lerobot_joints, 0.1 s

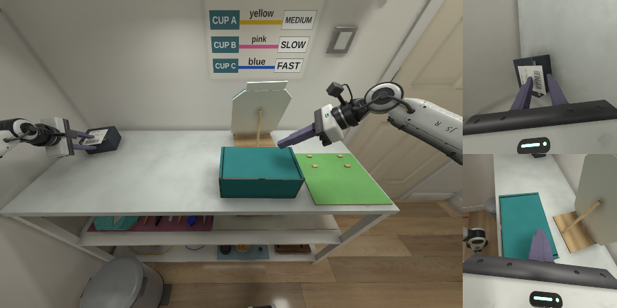R joints 70 63 -64 96 -71 63 -39, 543 -208 169, 29 64 -71, 91 -41 0, 0. L joints 74 53 -76 45 -94 39 -91, 719 560 83, 71 7 -70, -69 -14 -71, 36. Torso joints 305. Base. Head -4 43. Camera 152 -6 499, 73 -6 -68, -8 -100 0
{"right_j1.pos": 70.5, "right_j2.pos": 62.6, "right_j3.pos": -63.6, "right_j4.pos": 95.9, "right_j5.pos": -70.9, "right_j6.pos": 63.2, "right_j7.pos": -39.1, "right_grip.pos": 0, "left_j1.pos": 74.0, "left_j2.pos": 53.1, "left_j3.pos": -76.1, "left_j4.pos": 45.2, "left_j5.pos": -94.0, "left_j6.pos": 38.8, "left_j7.pos": -90.8, "left_grip.pos": 28, "t1.pos": 304.9, "forward.pos": 0.0, "left.pos": 0.0, "turn_left.pos": 0.0, "pan.pos": -4.4, "tilt.pos": 42.9}

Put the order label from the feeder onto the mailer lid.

{"right_j1.pos": 70.5, "right_j2.pos": 62.6, "right_j3.pos": -63.6, "right_j4.pos": 96.0, "right_j5.pos": -70.9, "right_j6.pos": 63.2, "right_j7.pos": -39.1, "right_grip.pos": 0, "left_j1.pos": 75.1, "left_j2.pos": 51.9, "left_j3.pos": -75.6, "left_j4.pos": 42.9, "left_j5.pos": -93.4, "left_j6.pos": 39.9, "left_j7.pos": -92.5, "left_grip.pos": 28, "t1.pos": 304.9, "forward.pos": 0.1, "left.pos": 0.0, "turn_left.pos": 0.0, "pan.pos": -4.5, "tilt.pos": 42.8}
